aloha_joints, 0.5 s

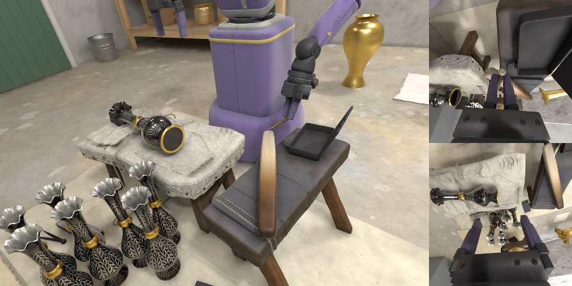R joints 102 10 -84 85 -99 93 -106, 432 30 589, 0 0 -100, 0 100 0, 68. L joints -6 53 -25 98 24 -29 20, 272 272 327, 37 -10 -92, 29 96 1, 10. Torso joints 21. Camera 880 514 699, -61 -55 -57, -59 80 -13
[-0.105, 0.930, -0.439, 1.715, 0.423, -0.502, 0.357, 0.14, 1.783, 0.183, -1.472, 1.488, -1.734, 1.621, -1.849, 1.00, 0.021]

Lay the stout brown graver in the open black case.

[-0.261, 0.969, -0.280, 1.603, 0.500, -0.380, 0.497, 0.00, 1.783, 0.184, -1.472, 1.489, -1.734, 1.621, -1.848, 1.00, 0.021]
